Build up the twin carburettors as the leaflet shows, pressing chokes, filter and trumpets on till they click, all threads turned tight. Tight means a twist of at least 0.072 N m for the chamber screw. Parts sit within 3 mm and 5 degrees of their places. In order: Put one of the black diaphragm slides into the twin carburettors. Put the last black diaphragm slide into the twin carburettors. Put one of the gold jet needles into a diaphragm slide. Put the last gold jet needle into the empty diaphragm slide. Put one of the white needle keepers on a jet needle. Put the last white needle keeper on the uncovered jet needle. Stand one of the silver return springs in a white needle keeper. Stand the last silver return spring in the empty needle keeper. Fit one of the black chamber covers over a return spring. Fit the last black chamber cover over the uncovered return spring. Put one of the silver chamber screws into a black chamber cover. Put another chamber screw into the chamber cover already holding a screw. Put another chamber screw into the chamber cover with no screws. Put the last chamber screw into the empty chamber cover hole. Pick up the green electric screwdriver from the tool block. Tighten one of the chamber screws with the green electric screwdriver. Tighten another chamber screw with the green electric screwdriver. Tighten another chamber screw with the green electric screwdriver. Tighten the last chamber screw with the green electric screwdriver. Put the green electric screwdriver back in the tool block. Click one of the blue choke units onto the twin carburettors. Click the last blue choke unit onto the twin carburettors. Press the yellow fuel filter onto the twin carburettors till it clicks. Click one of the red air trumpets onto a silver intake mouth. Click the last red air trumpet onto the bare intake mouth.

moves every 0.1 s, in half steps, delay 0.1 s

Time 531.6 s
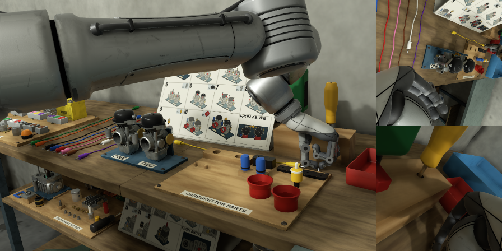C517 R572592446503600499597496474000t518543622i519559624m507547574r489545566e529508374 L397527521528482406453412503022t515469634i525431636m506430635r489430631e323526497

R512500499
hold
hold
hold
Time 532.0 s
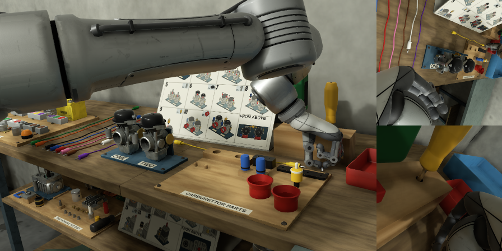C517 R574592446503600499597496474000t518543622i519559624m507547574r489545566e529508374 L397527521528482406453412503022t515469634i525431636m506430635r489430631e323526497

Rt500501500i500499500
R501502498t500499500i500499500
Ri500501500
R499502496t500499500
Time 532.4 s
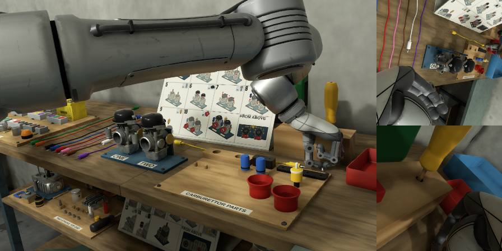C517 R574592446503600499597496474000t518542622i519559624m507547574r489545566e529508374 L397527521528482406453412503022t515469634i525431636m506430635r489430631e323526497

Rt500499500i500502500
Rt500498500i500502500
R500498498t499495500i499506500
Rt499494500m500500502r500499503
